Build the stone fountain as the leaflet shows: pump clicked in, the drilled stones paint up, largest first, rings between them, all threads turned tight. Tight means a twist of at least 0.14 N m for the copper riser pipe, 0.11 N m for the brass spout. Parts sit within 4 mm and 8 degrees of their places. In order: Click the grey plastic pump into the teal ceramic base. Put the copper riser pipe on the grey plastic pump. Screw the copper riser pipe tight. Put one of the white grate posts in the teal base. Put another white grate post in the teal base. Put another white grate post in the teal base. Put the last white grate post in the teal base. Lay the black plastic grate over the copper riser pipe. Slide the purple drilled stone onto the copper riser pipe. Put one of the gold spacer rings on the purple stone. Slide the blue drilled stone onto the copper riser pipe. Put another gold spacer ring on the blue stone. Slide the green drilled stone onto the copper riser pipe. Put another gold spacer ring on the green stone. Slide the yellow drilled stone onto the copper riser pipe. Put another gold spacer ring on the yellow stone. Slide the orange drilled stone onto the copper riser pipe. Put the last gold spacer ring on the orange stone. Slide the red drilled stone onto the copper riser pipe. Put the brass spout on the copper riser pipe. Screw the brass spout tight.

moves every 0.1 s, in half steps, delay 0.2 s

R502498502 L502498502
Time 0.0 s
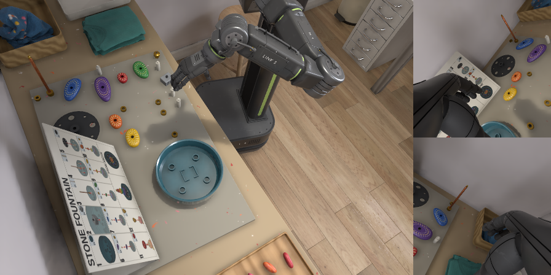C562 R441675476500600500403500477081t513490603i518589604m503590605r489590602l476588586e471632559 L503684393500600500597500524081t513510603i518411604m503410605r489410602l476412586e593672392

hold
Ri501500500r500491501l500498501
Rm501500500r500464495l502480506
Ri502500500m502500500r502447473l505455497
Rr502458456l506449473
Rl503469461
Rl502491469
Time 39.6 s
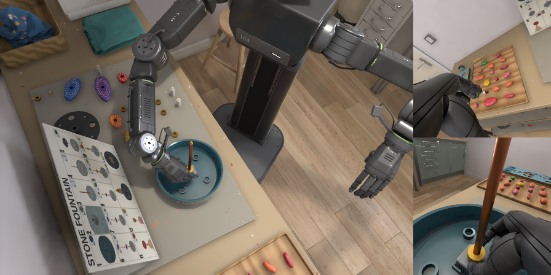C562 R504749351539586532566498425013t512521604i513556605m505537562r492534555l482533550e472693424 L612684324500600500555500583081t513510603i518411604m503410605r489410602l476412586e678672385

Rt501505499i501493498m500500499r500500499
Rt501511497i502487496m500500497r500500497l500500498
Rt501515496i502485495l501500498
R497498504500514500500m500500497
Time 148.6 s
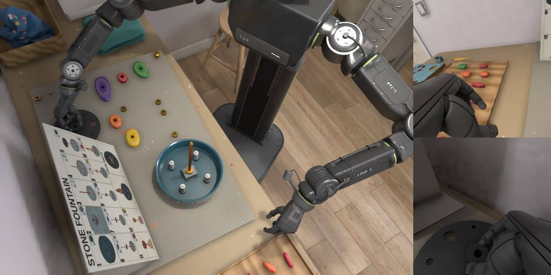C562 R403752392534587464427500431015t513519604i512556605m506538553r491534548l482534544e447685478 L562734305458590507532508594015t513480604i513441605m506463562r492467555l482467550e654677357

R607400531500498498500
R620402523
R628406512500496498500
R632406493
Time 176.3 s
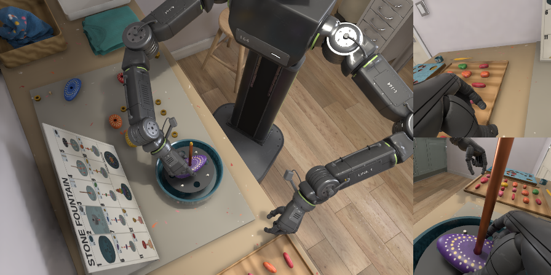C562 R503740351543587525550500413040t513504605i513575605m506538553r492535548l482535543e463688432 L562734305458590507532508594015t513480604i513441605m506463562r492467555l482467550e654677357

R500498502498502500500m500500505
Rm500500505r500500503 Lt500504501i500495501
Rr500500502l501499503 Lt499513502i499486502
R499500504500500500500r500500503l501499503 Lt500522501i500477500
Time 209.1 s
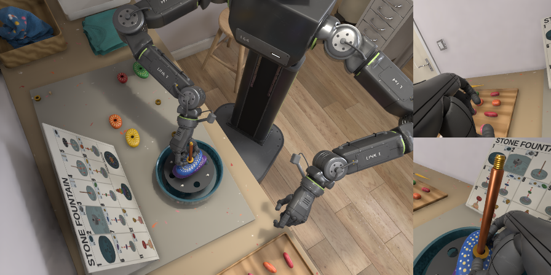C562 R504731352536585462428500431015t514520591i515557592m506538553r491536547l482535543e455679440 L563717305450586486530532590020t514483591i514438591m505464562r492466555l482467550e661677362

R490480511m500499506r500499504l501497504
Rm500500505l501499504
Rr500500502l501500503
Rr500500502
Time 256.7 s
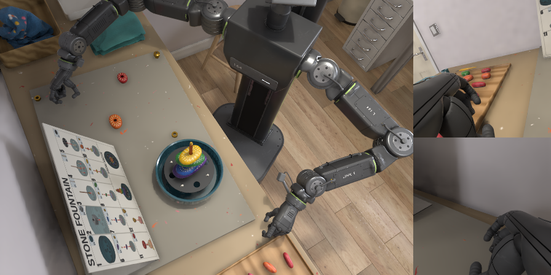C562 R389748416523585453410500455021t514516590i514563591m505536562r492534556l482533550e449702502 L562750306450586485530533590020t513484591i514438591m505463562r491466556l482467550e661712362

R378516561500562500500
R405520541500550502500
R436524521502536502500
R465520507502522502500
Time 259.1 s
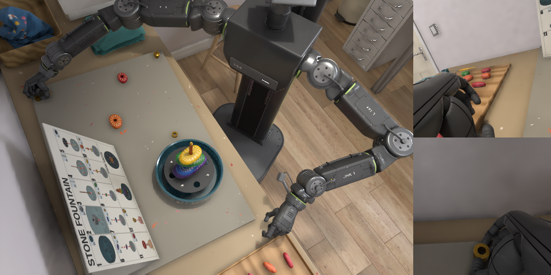C562 R360762423499585447400500502011t514522591i515554592m506536562r492534556l482533550e446708486 L562750306450586485530533590020t513484591i514438591m505463562r491466556l482467550e661712362

Rt500505498i501493497m500500497r500500497
Ri501494498l501500498
Rt500506498i501493498m500500497r500500498l501500498
Rt500507498m500500497r500500498
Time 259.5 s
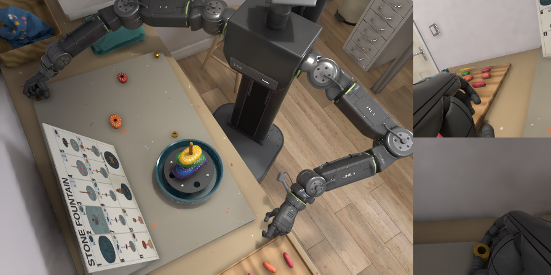C562 R360762423499585447400500502009t515523590i515553591m506536560r492534553l482533548e446708486 L562750306450586485530533590020t513484591i514438591m505463562r491466556l482467550e661712362

Ri501493497r500500498l500500498
Rm500500497r500500498l500500498
R504498501
Rm500500497r500500498l500501498
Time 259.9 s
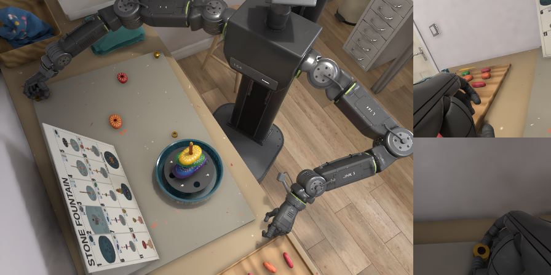C562 R360762423499585447400500502009t514523591i515553592m506536557r492534551l482533546e446708486 L562750306450586485530533590020t513484591i514438591m505463562r491466556l482467550e661712362

hold
hold
R508480497500498500500m500501499r500501498l500501499
R519464493500494500500
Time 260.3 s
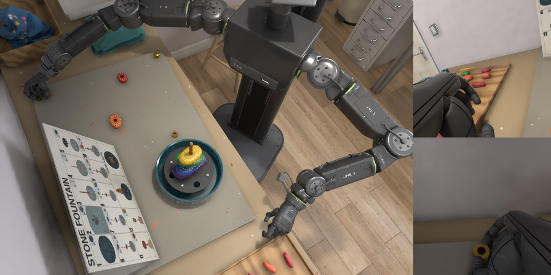C562 R360762423499585447400500503009t515523591i515553592m506537554r492534549l482534544e446708486 L562750306450586485530533590020t513484591i514438591m505463562r491466556l482467550e661712362

R552448477500486500500
R587442460500478500500
R619440442500474500500
R639440433500470500500r500501499l500500499
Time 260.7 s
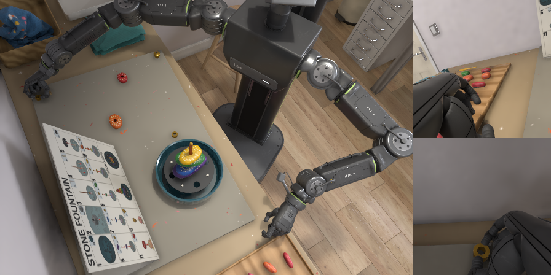C562 R366756420502585447400500497009t514523591i515553592m506537553r492535548l482535543e446705491 L562750306450586486530533590020t513484591i514438591m505463562r491466556l482467550e661712362

R650438428500468500500
R654438427500468500500
R654434425498468498500
R654434425500468498500
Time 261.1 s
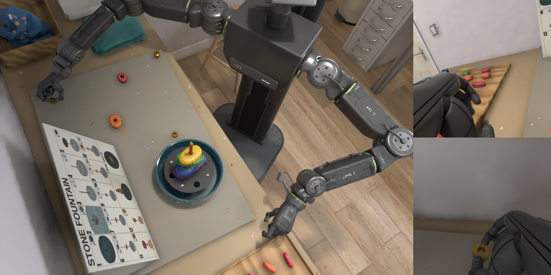C562 R386748410508585448401499483009t514523591i515553592m506537553r492535547l482535543e448702499 L562750306450586486530533590020t513484591i514438591m505463562r491466556l482467550e661712362

R654432427500466498500e497484493
R654432427500466498500e494482483 Le498496498
R654432429500466498500
R654434429500466500500
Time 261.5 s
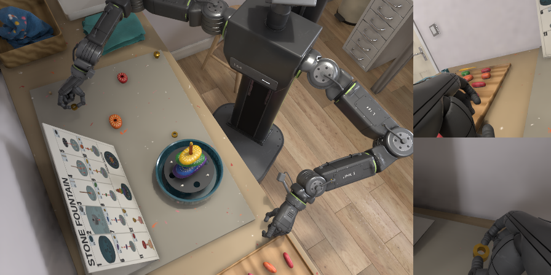C562 R410737398517585450406500467009t514523591i515553592m506537553r492535547l481535543e448699500 L562750306450586486530533590020t513484591i514438591m505463562r491466556l482467550e661711362

R654434429500466500500
R654432429498466498500
R656432429498466498500e488476428
R656434427500464498500e490468418
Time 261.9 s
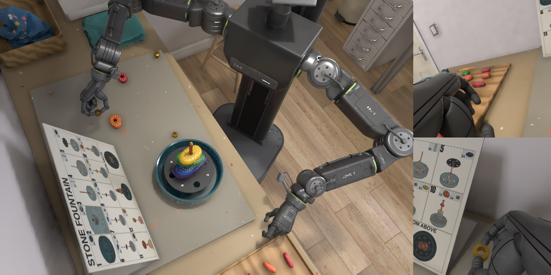C562 R434727386525585454413499451009t514523591i515553592m506537553r492535547l481535543e446697493 L562750306450586486530533590020t513484591i514438591m505463562r491466556l482467550e661711362

R654434427500464500500e493464404
R654436427500466500500
R654436427500466500500
R652436427500468498500
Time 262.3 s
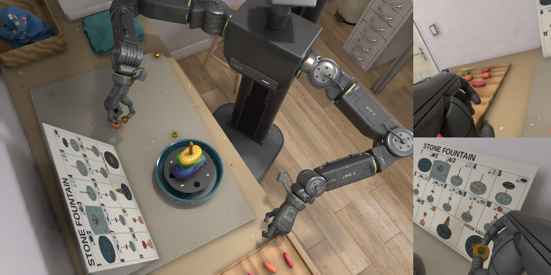C562 R459716375534585460424500435009t514523591i515553592m506537553r492535547l481535542e445692479 L562750306450586486530533590020t513484591i514438591m505463562r491466556l482467550e661712362

R650434428500468498500
R645434430498472498500e529456383
R633438434498474500500e536456390
R617446442498478500500e538460404
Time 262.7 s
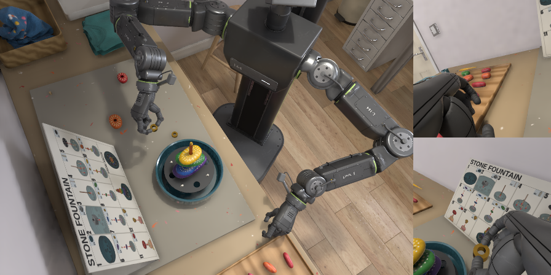C562 R483706363541585467436500423009t514523591i515553592m506537553r492535547l481535542e448686460 L562750305450586485530533590020t513484591i514438591m505463562r491466556l482467550e661712362

R593464455498484500500
R572480466498488500500
R543492480
hold
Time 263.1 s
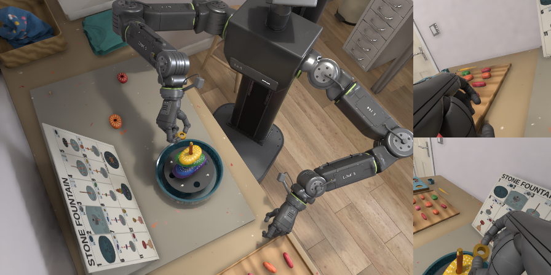C562 R501699353544585472446500416009t514523591i515553592m506537553r492535547l481535542e453681446 L563751305450585486530533590020t513484591i514438591m505463562r491466556l482467550e661711362

hold
hold
hold
hold
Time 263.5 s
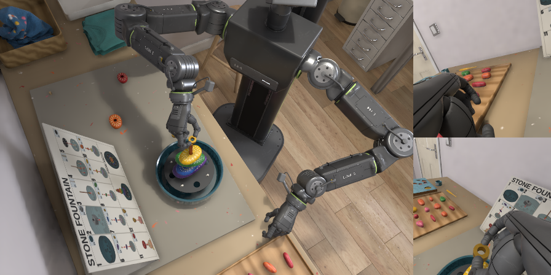C562 R505698351545585472448500415009t514523591i515553592m506537553r492535547l481535543e454680444 L563750305450585486530533590020t513484591i514438591m505463562r491466556l482467550e661711362

hold
R497500504
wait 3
R495504503
R495512503
R495520503
R497526504
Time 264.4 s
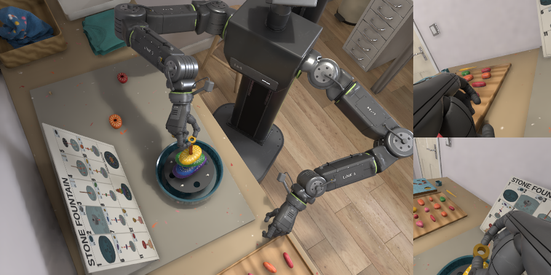C562 R504699351545585472448500415009t514523591i515553592m506537553r492535547l481535543e454681444 L563750305450585486530533590020t513484591i514438591m505463562r491466556l482467550e661711362

R497532504
R499540504
R500558502
R500574502e494534499
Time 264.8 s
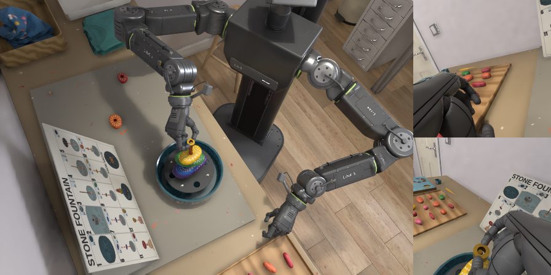C562 R504704351545585472448500415009t514524591i515553591m506537553r492535547l481535543e453684445 L563750305450585486530533590020t513484591i514438591m505463562r491466556l482467550e661711362

R500574502502498498500e494532501
R499562504t500505497i501495498
R499540504t500502499i500498499
R499520504500500500500t500499500i500501500
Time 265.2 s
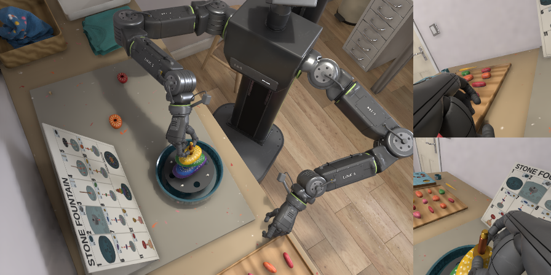C562 R504715351546585473448501414009t514524591i515553592m506537553r492535547l481535543e452688445 L563750305450585486530533590020t513484591i514438591m505463562r491466556l482467550e661711362

Rt500498500i500501500
R499500504t500497500i500502500
R495492505t500497500i500502500
R491482509t499495500i499506499m500500501r500500501l500500501
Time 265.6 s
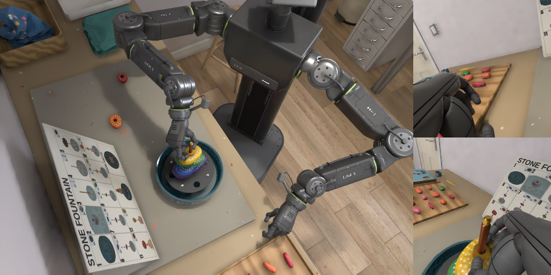C562 R504718351546585473448501414012t515522591i515555592m506537553r492535547l481535542e452690445 L563750305450585486530533590020t513484591i514438591m505463562r491466556l482467550e661711362

R488476510i499507500m500499505r500498503
R486474510m500498506r500499505l500499503
R491480509m500499506r500499503l501498505
Rm500500504r500500502
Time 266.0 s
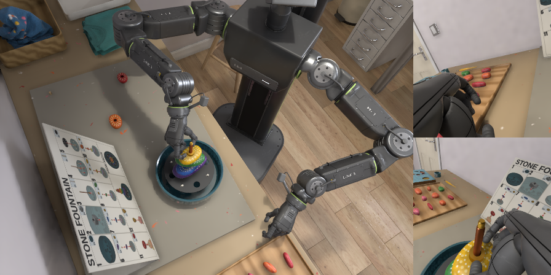C562 R502715352546585473448501414020t514517591i514562592m506536558r492534551l481534545e451689446 L563750305450585486530533590020t513484591i514438591m505463562r491466556l482467550e661711362

Rm500501503r500501503l500500503
Rr500500503l500500501
Rr500500503l500500501
Rl500500501
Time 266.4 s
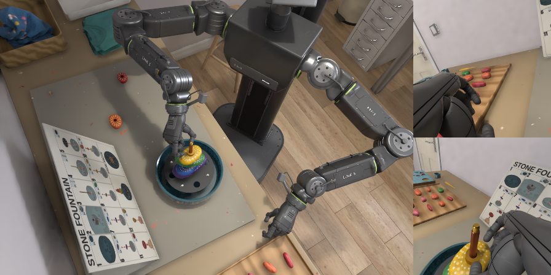C562 R502714353546585473448501414020t514517591i514562592m506537562r492534554l482533549e451688447 L563750305450585486530533590020t513484591i514438591m505463562r491466556l482467550e661711362

hold
Rt500498503i499503504
Rt501492510i499511511
Rt502481513i499520512
Rt501478509i500521506
Rt499483503i501513501
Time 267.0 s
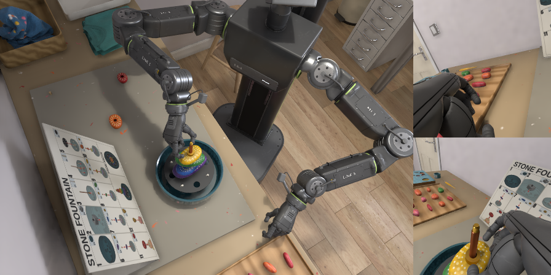C562 R502714353546585473448501414036t515508601i512575603m506537562r492534555l482533549e451688447 L563750305450585486530533590020t513484591i514438591m505463562r491466556l482467550e661711362

Rt498492499i501506499l501499501
Rt498496499
hold
hold
hold
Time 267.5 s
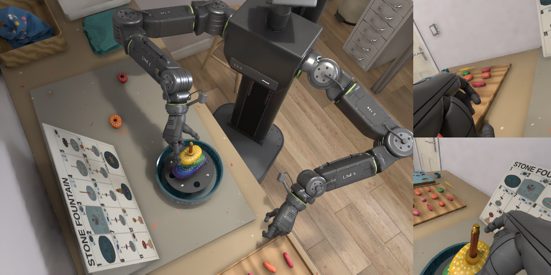C562 R502714353546585473448501414061t513489603i513589603m506537562r492534555l482532550e451688447 L563750305450585486530533590020t513484591i514438591m505463562r491466556l482467550e661711362

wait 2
R497496504
R488488510
R475482517498502500500t500503501i499491502
R464484527498504500500t500508501i500489502
R455496534500508500500t500512501i500490501
R443518544500512502500t500506500i500494500
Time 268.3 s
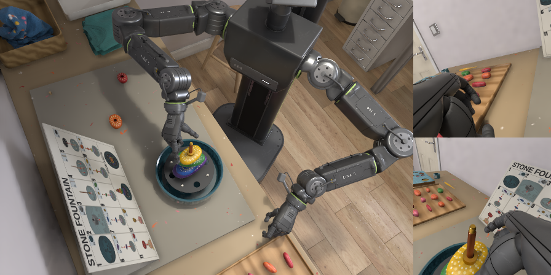C562 R500712354546585472448500415057t513491604i513584605m506537562r492534555l482532550e450688450 L563750305450585486530533590020t513484591i514438591m505463562r491466556l482467550e661711362

R432540553502516502500t500504500e478518570
R423554562502520502500t500502500i500496500
R422558568502522502500t500508501i500492501m500500499r500500499l500501499
R433548561502518500500t500501500i500499500m500500501r500500501
